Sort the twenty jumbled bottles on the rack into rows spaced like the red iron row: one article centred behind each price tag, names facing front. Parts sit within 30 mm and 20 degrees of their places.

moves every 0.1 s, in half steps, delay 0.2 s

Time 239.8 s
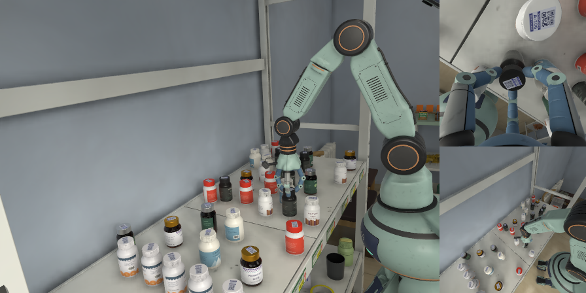C516 R557625524500600500530500595040t500470646i524514646m477513645e602494496

R500488500t500492500i508504500m491505500
R498476497t500491500i509505500m490505501
R487464482t500495500i506503500m493504501
R475458461500498500500m496502501
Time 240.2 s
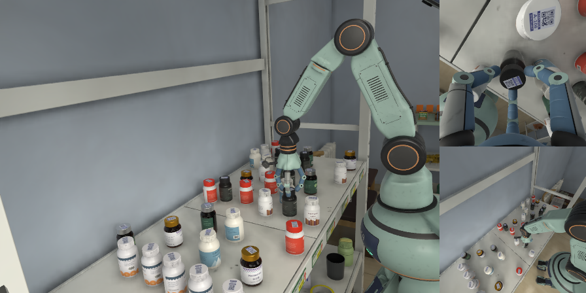C516 R557622524500600500530500595056t500463646i531518646m470517645e604493495

R457464430
R441476404500496500500
R433486396500496500500
R432492394
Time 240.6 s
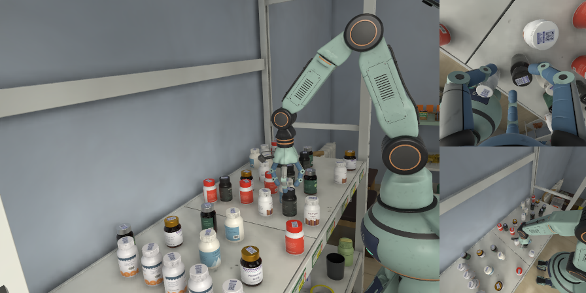C516 R550615513500600500529500596062t500461646i534519646m467519646e607491489

R433496393498496501500
R435498392
R432500391498496501500
R432502391497496500500
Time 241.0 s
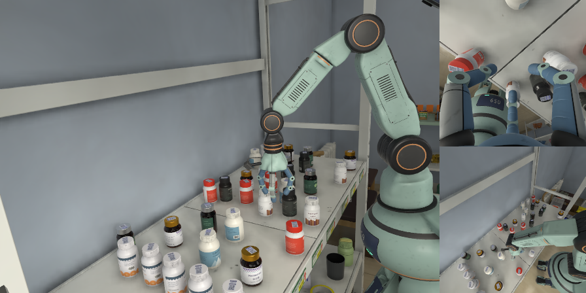C516 R534613486500600501526499597062t500461646i534519646m467519646e600494484

R431502392497496500500
R432502394498496501500
R432502391498496501500
R433502393498496501500
